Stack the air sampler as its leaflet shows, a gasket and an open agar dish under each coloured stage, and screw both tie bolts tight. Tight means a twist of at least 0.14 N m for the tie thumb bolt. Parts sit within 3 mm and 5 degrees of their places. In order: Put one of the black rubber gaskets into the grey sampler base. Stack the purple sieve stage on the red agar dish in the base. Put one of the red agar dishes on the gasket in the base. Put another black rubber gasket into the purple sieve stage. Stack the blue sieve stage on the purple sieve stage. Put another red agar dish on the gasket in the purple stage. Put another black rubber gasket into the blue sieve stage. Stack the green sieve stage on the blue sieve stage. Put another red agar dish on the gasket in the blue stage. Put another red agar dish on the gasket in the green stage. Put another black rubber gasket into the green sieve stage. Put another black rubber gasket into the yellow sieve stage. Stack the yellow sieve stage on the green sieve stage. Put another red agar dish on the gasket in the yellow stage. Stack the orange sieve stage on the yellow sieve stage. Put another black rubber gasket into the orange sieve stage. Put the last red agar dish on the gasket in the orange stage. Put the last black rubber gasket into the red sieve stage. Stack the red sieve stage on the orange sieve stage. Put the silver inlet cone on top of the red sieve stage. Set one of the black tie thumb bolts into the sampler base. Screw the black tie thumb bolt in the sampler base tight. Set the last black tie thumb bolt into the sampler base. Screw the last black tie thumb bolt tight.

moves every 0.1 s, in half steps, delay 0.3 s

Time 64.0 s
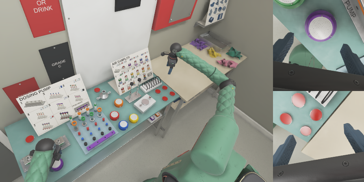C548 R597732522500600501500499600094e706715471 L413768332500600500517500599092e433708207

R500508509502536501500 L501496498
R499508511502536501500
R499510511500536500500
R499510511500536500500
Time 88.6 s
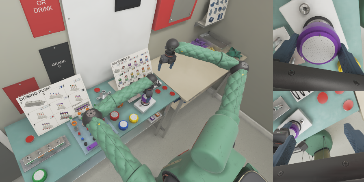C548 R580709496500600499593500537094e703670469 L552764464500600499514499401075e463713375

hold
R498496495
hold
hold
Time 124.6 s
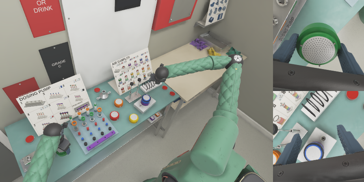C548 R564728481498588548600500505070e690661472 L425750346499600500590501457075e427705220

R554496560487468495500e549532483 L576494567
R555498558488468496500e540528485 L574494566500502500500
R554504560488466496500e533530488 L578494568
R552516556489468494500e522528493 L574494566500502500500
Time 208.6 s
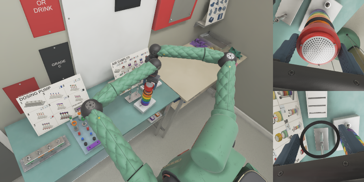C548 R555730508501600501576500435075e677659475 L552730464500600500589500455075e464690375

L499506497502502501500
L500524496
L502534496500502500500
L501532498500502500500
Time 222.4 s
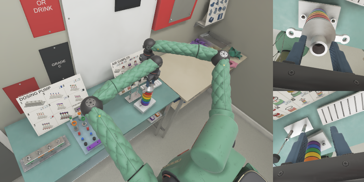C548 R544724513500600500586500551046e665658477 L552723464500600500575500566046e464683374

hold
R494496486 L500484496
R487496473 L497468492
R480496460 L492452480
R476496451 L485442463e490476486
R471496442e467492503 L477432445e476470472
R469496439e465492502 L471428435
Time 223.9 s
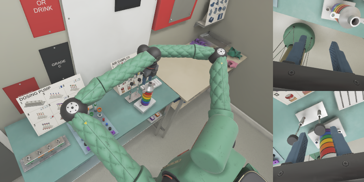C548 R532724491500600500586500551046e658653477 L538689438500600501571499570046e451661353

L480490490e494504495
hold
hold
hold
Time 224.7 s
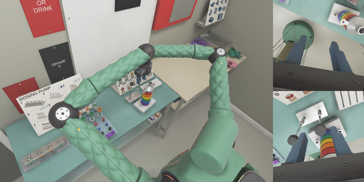C548 R532724491500600500586500551046e657654477 L529683432500600500562500579046e446651339

L500498496
hold
hold
R506512489500504500500
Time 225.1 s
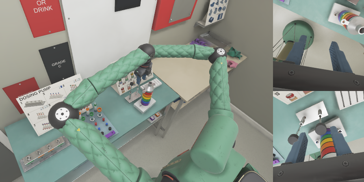C548 R532724491500600500586500551046e657653477 L529683431500600500562500579046e446651339

R511532483500510500500
R511544483500510500500
R509546487500508500500
R505536491
R501520494
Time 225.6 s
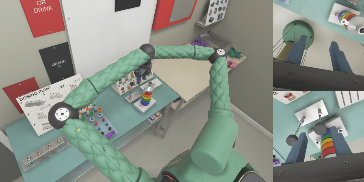C548 R533728489500600500588500547046e658655477 L529683431500600500562500578046e446651339

hold
R500498496
R500496496500500500473
hold
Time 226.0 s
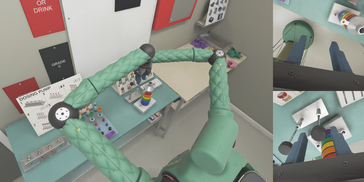C548 R534736488500600500590500544046e659658478 L529683431500600500562500578046e446651339

R501498498
hold
hold
hold
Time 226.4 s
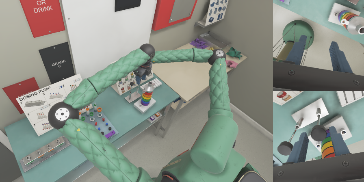C548 R534736488500600500590500544031e659658478 L529683431500600500562500578046e446651339

R499484497
R499466497e486488497
R500440496
R500418496
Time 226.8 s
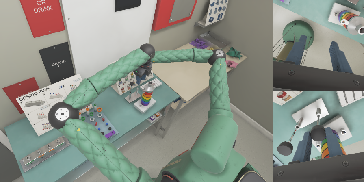C548 R534736488500600500590500544028e659658478 L529683431500600500562500578046e446651339

R500402496
R500396496500496500500e489468487
R502392496500488500500e487466486
R505392496501482498500e488472489
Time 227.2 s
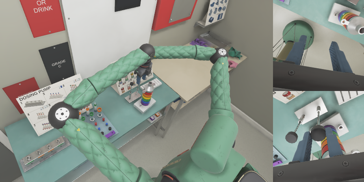C548 R534722488500600500590500544028e660654476 L529683431500600500562500578046e446651339

R508390493501478498500e489476490
R514394490500474500500e497478489
R525396486500474500500e506480489
R538402479500474500500e513482489
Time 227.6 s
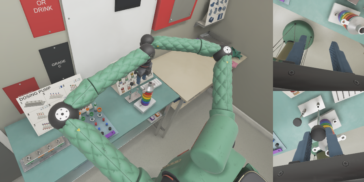C548 R535699487500600500585500553028e661646473 L529683431500600500562500578046e446651339

R559424470500474500500e535494489
R577450461500474500500e556510493
R583486458500476500500e562524498
R578516459501480498500e561534500
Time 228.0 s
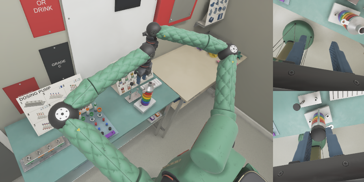C548 R540680485500600500574500567028e666640469 L529683431500600500562500578046e446651339

R557528469499486497500e543534504
R535524480498492499500e525526504 L497498496
R513512489
R504504493
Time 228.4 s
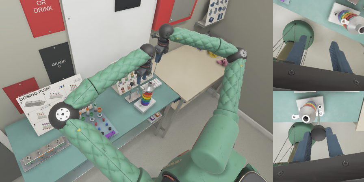C548 R559677476500600501559500580028e681644467 L529683431500600500562500578046e446651339

hold
hold
hold
hold
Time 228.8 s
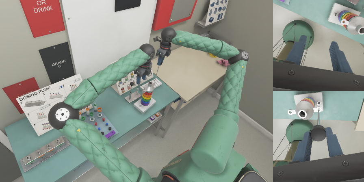C548 R562679475500600500558500582028e686647467 L529683431500600500562500579046e446652339

hold
R499498497
hold
hold
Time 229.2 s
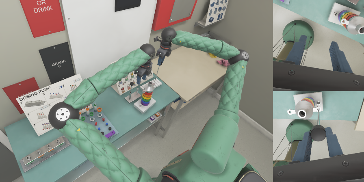C548 R563679475500600500558500582028e687647467 L529683431500600500562500578046e446651339

hold
R502506496
R502518496
R502532496
R499546497499496502500
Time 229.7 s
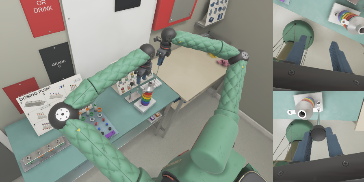C548 R562680475500600500558500582028e687647467 L529683431500600500562500578046e446652339

R499564497499484502500
R500578496500472500500e496534516
R500584496500466500500e494532515
R500582496500466500500e493536517
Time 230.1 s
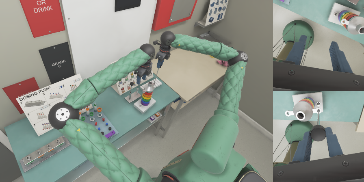C548 R563687475499600500557501582028e688651468 L529683431500600500562500578046e446652339

R500582496500464500500e493542519
R499580497500466500500e493538517
R499572497500476500500e493532514
R500560496500484500500e492526511
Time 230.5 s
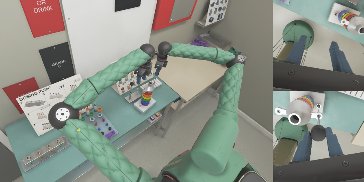C548 R563704475500600499539501592028e689658471 L529683431500600500562500578046e446651339

R502540496
R500524496
R499510497502500501500
R499502497502508501500
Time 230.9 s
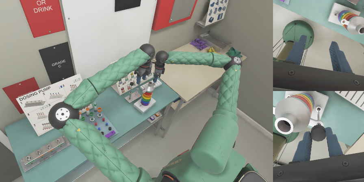C548 R563721475500600499518501598028e689665473 L529683431500600500562500578046e446652339

R499498497502544501500
R499498497500582500500e488490501
R501498498500600500500
R501498498501602498500e488486501
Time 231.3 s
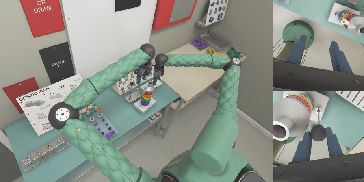C548 R563727475500600499518501598028e689667474 L529683431500600500562500578046e446652339

R501498498501602498500
R501498498500600500500e489486499
R501498498500604500500
R503498499501604498500
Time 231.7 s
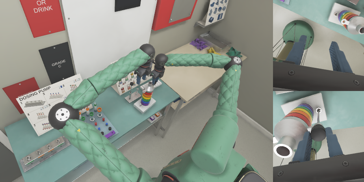C548 R563727475500600500577500563028e689664473 L529683431500600500562500579046e446652339

R503498499501602498500e487484500
R503498499501604498500
R503498499501602498500e485482499
R503498499501604498500
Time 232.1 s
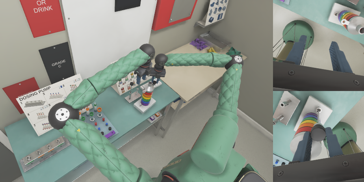C548 R562727475499600500600500491028e689661472 L529683431500600500562500579046e446652339

R504498500500604500500e486480497
R505498498500596500514
R505498498499560497508
R505498498499520497500
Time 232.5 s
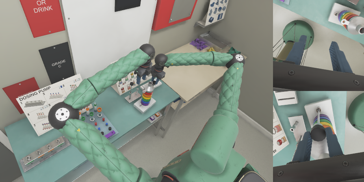C548 R562727475499600500564500423028e688657471 L529683431500600500562500578046e446651339

R504498497501504498500
hold
hold
hold
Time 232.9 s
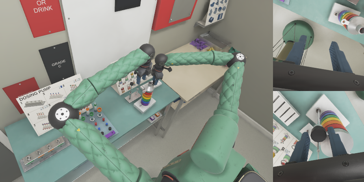C548 R563727475500600500523500403036e689655470 L529683431500600500562500578046e446651339

hold
hold
R502496496500454500500
R502496496500408500500e491516509
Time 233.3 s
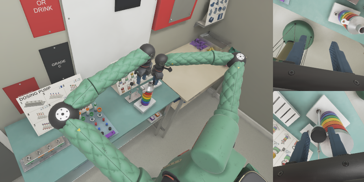C548 R563727475500600500523500403036e688655470 L529683431500600500562500578046e446651339

R499496497500394500500
R499496497500392500500
R499498497500392500500e490518511
R500498496500392500500
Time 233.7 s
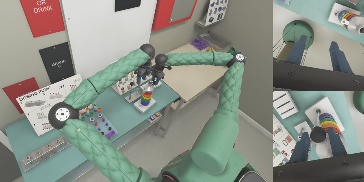C548 R563727475500600500545500411036e688656470 L529683431500600500562500578046e446651339

R498496495500392500500
R500496496500390500500e490518511
R499496497502392501500
R499496497502392501500e491516509
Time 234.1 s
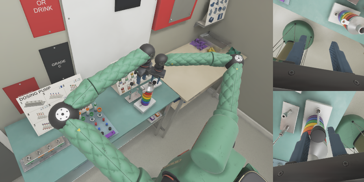C548 R563727475500600500598500482036e689660472 L529683431500600500562500578046e446651339

R499498497500394500500
R499498497500392500500e491516509
R500496496500392500500
R500496496500394500500e492514507
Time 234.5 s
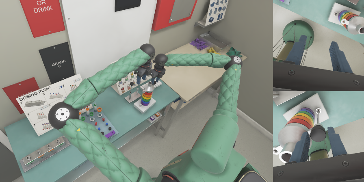C548 R562727475500600500580500561036e689664473 L529683431500600500562500578046e446651339

R499496497500392500500
R499496497500392500500e489514508
R500498496500392500500
R500496496500394500500e492514507
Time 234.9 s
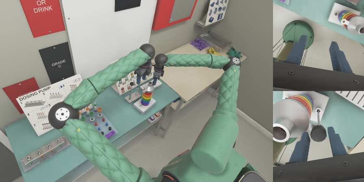C548 R562727475500600500509500600036e689667474 L529683431500600500562500578046e446651339

R499498497500392500500
R499496497500392500500e489512508
R499498497500392500500
R499496497502392501500e490512506
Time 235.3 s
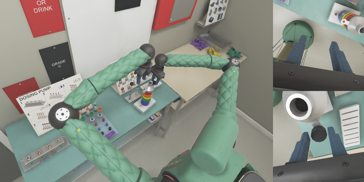C548 R562727475500600500433500575036e689670475 L529683431500600500562500578046e446652339

R500498496500392500500
R500496496500394500500e490512506
R499496497500392500500
R499496497500394500500e487512507
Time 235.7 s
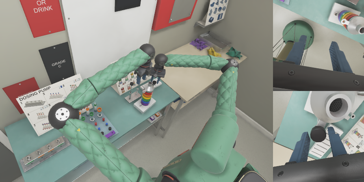C548 R562727475500600500400500500036e689672475 L529683431500600500562500578046e446651339

R500498496500392500500
R500496496502400501500e493510505
R501498498501438498500
R499496497501478498500
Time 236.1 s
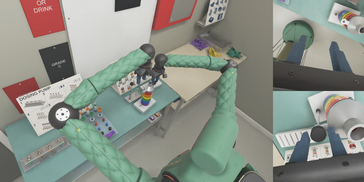C548 R562727475500600500431500427036e688675476 L529683431500600500562500578046e446652339

hold
R500496496500500500483
hold
R501496498
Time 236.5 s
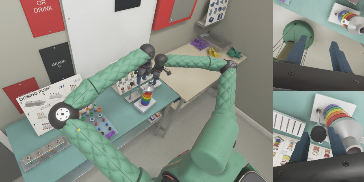C548 R562727475500600500473500404036e688676476 L529683431500600500562500578046e446651339

hold
hold
hold
hold
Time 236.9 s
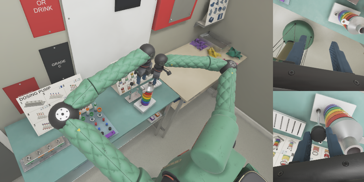C548 R562727475500600500474500404028e688676476 L529683431500600500562500578046e446651339

hold
R499496497500546500500
R499496497502592501500e493492501
R500496496502606501500
R500496496500608500500e493492501
R500496496500608500500
R500496496500608500500e490492502
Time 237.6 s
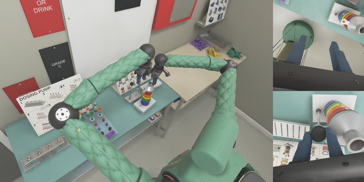C548 R562727475500600500443500418028e688675476 L529683431500600500562500578046e446651339

R500496496500608500500
R500496496500606500500e491488500
R499496497500604500500
R499496497500606500500
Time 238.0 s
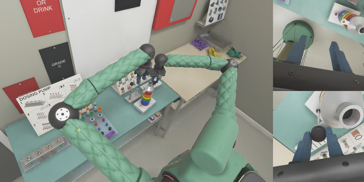C548 R562727475500600500401500487028e689673476 L529683431500600500562500578046e446651339

R499496497500606500500e490490502
R499496497500610500500
R499496497500610500500e491486500
R499496497500608500500
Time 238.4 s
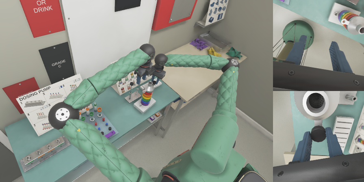C548 R562727475500600500416500555028e689671475 L529683431500600500562500578046e446652339

R499496497500606500500e491490500
R499496497500606500500
R499496497500606500500e491488500
R499496497500606500500
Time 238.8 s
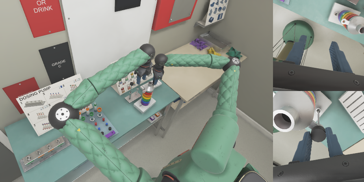C548 R562727475500600500495500600028e689667474 L529683431500600500562500578046e446651339

R499496497500606500500e487486500
R499496497500608500500
R499496497500610500500e489486499
R499496497500608500500
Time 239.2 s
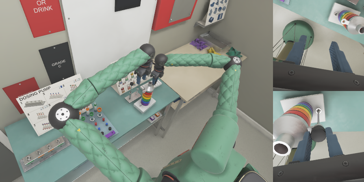C548 R562727475500600500561500579028e688665473 L529683431500600500562500578046e446651339

R499496497500608500500e488482498
R499496497500606500500
R499496497500606500500
R499496497500606500500e488482498
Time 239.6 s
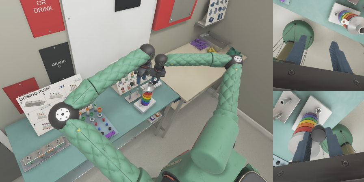C548 R562727475500600500600500509028e688661472 L529683431500600500562500578046e446652339

R499496497500608500500
R499496497500602500514
R499496497500560500508e487490500
R499496497500520500500
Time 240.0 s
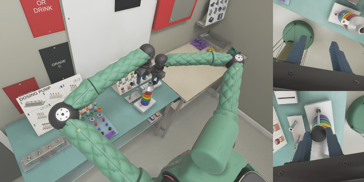C548 R562727475500600500575500434028e688657471 L529683431500600500562500578046e446652339

R500496496
hold
hold
hold
